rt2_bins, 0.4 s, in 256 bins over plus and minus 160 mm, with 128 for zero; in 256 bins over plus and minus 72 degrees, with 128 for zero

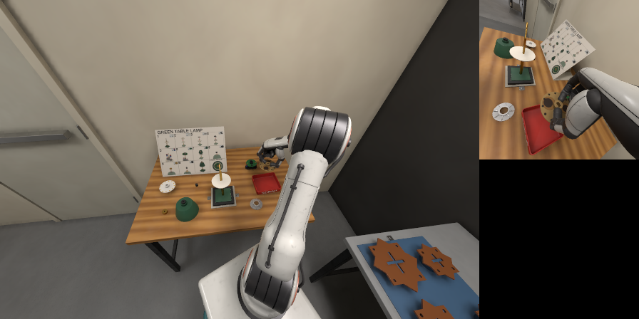R 484 -327 175, -4 16 -99, 88 48 4, 8, tips 25 46 154, 25 85 156, 9 64 89, -14 61 79, -31 59 72. Camera 13 114 797, 64 -36 -68, -49 -87 0

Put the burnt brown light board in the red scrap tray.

0 126 114 62 128 128 131 255 128 128 128 128 128 128 128 128 128 128 128 128 128 128 128
